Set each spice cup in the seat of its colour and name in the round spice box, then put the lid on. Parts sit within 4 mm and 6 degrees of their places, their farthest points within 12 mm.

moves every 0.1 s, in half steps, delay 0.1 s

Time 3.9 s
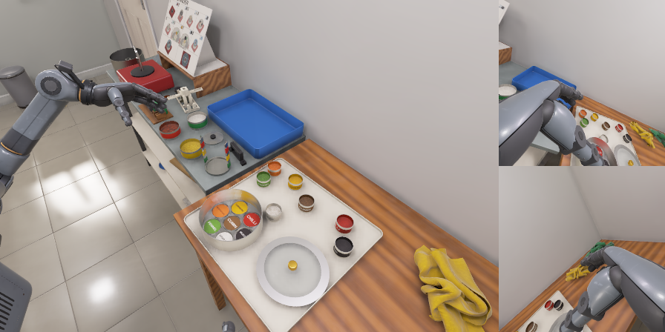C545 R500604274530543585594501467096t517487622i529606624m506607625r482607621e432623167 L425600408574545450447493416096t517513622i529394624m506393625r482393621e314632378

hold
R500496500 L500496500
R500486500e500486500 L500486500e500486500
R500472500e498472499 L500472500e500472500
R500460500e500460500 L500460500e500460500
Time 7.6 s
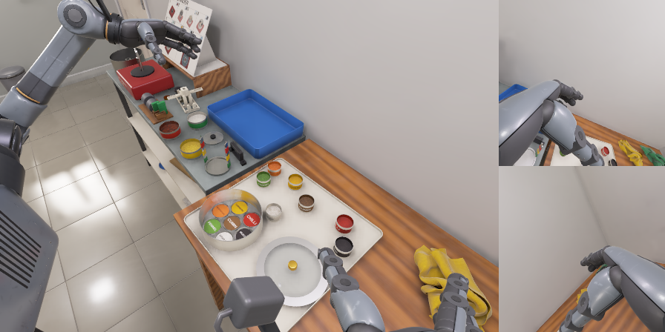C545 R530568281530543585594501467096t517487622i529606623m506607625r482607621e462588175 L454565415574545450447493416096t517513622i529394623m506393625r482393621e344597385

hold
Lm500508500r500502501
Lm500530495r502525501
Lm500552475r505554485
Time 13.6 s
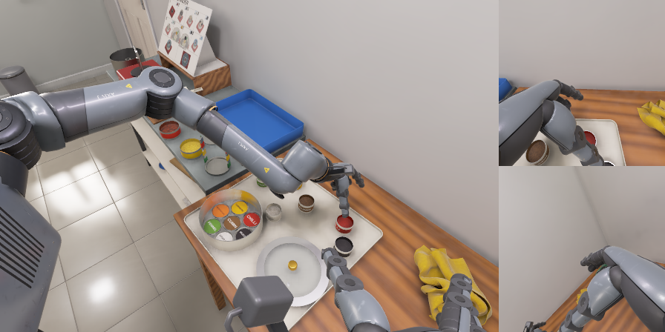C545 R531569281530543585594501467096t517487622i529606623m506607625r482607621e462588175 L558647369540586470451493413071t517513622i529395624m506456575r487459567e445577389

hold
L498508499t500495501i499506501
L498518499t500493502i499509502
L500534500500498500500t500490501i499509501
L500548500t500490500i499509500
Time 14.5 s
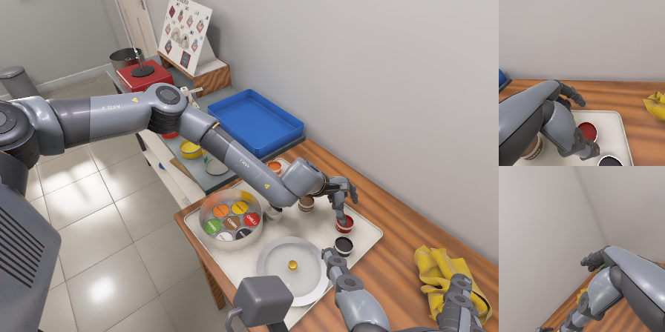C545 R531569281530543585594501467096t517487622i529606623m506607625r482607621e462588175 L558662369540587470452493413041t517494624i527416626m506456574r487459566e446585385

L500508500500500500500t500484499i499514499m500500498r500500498
Lt500505500i501493500m500500501r500500501
Lm500500501
Li501492500
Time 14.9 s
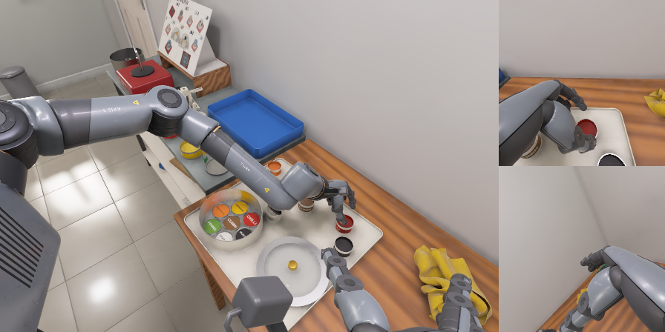C545 R531569281530543585594501467096t517487622i529606623m506607625r482607621e462588175 L558663369540587470452492413037t517490624i527417625m506456574r487460566e446586385

hold
hold
L498510499
L496522500
L496536500
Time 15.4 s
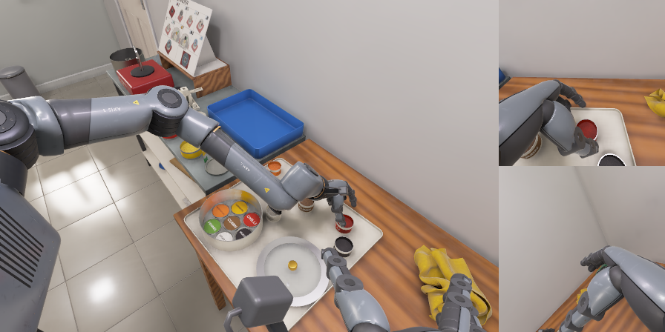C545 R531569281530543585594501467096t517487622i529606623m506607625r482607621e462588175 L558665369540587470452493413041t517493624i527415625m506456575r487460567e446587384

L496544498i500502500
L498540499t500498500i500504500
L498528499
L500514500i500504500
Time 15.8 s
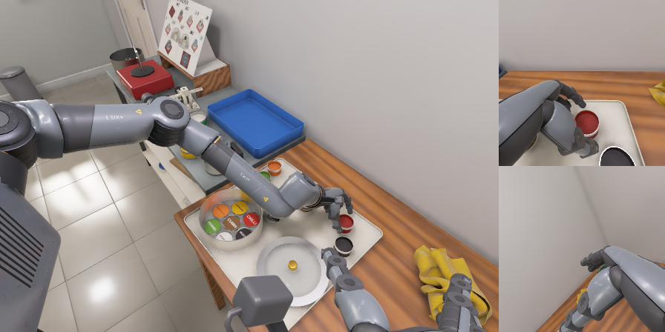C545 R531569281530543585594501467096t517487622i529606623m506607625r482607621e462588175 L557673369540587470452492413039t517492624i527417625m506456575r487460567e446592381

Li500504500
Lt500499500i500505500
Lt500499500i500505500
Lt500498500i500506500
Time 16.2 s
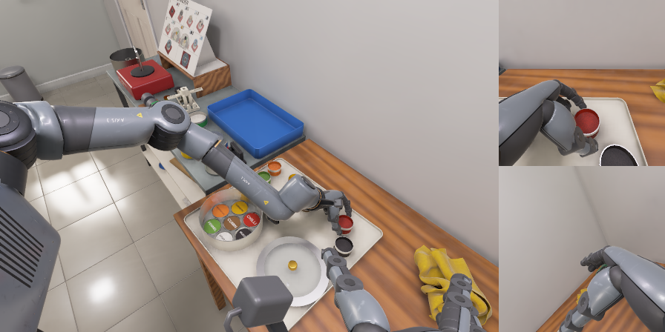C545 R531569281530543585594501467096t517487622i529606623m506607625r482607621e462588175 L557674369540587470452493413035t517491624i526422625m506456575r487460567e446593381

Li500506500
Lt500497500i500506500
hold
L497498501i500505499r500500499
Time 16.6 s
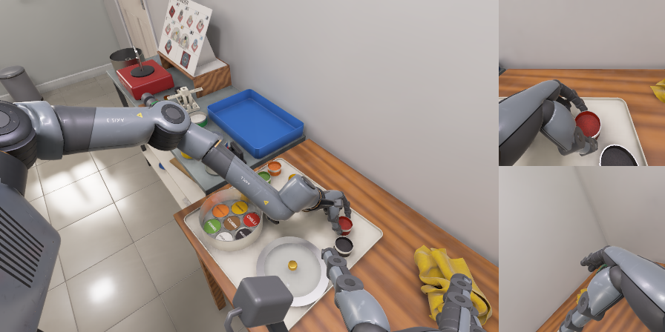C545 R531569281530543585594501467096t517487622i529606623m506607625r482607621e462588175 L557674369540587470452493413031t517490624i526428625m506456575r487460567e446593381

L490496502500498500500t500492499i499509497m500500497r500500497
L478492502500496500500t501487498i499513496
L460484504500492500500m500500497r500500497e477482535
L443476506500486500500t502485498i499513497m500500497r500500497e467474546
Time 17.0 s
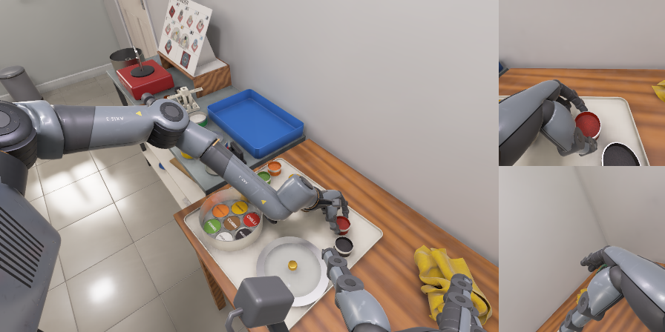C545 R531569281530543585594501467096t517487622i529606623m506607625r482607621e462588175 L554673369541587471454493412029t516489623i526430624m506456572r487460564e443591385

L421468508500482500500t502485499m500500497r500500497e453472554
L407464510500478500500m500500497r500500497e443472556
L401462509500476500500e442472551
L401462509499478502500t503486499m500500497r500499497e443472544
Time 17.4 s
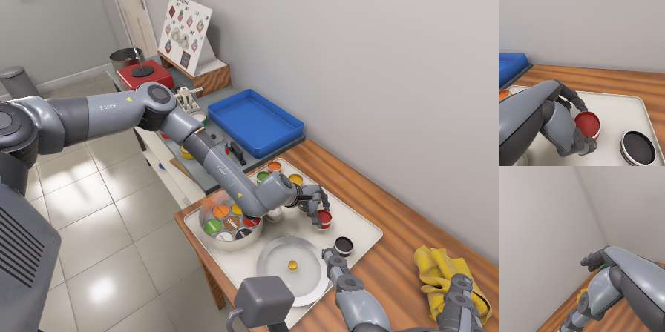C545 R531569281530543585594501467096t517487622i529606623m506607625r482607621e462588175 L537666372545587478467493406029t516488623i526430625m506456569r487460560e432585397

L401462509499478502500e443470540
L400464510500476500500m500500497r500499498e439482534
L400462510500478500500e432490530
L400464510499478502500m500499498r500499499e430494526
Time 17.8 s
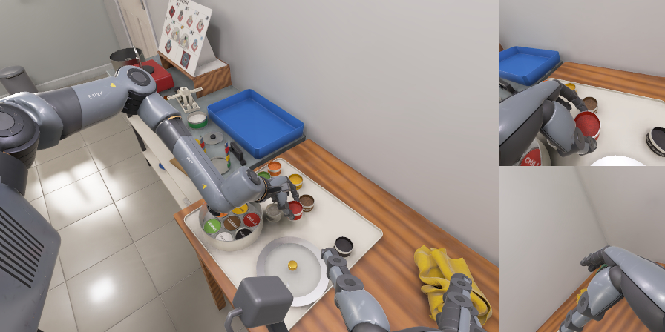C545 R531569281530543585594501467096t517487622i529606623m506607625r482607621e462588175 L515658374548586486483493402029t516488623i526430625m506456565r487458558e419581404

L402468510499478502500e429504519
L408476508502480501500e427514514
L424492507502480501500e443522506
L440508507500478500500e462528498
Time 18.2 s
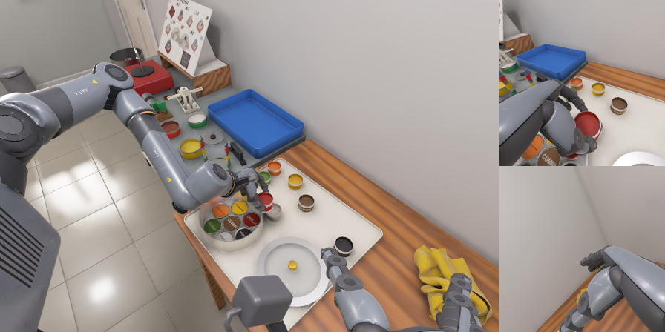C545 R531569281530543585594501467096t517487622i529606623m506607625r482607621e462588175 L495652376549587493498493400030t516488623i526430625m506455564r486458557e404583408

L467518503500482500500e482530495
L487520500500488500500e495530493
L496514500e498518495
L498506499499498502500e499508497
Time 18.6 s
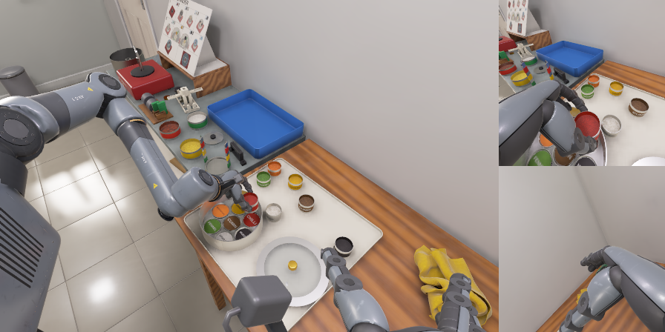C545 R531569281530543585594501467096t517487622i529606623m506607625r482607621e462588175 L489655377550586499510493401030t516488623i526430625m506455564r486458557e401588406

hold
hold
L500508504
L501522507e494518495
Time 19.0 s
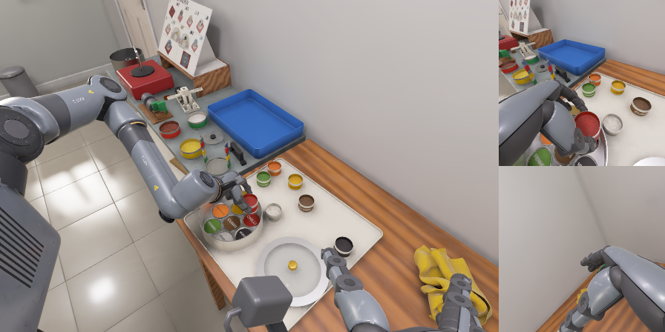C545 R531569281530543585594501467096t517487622i529606623m506607625r482607621e462588175 L489655377550587499510493401030t516488623i526430625m506455564r486458557e401589406

L502544510e487542486
L501560507e482558479
L500562504e482558475
L499552502t502490500i499511498e484550475
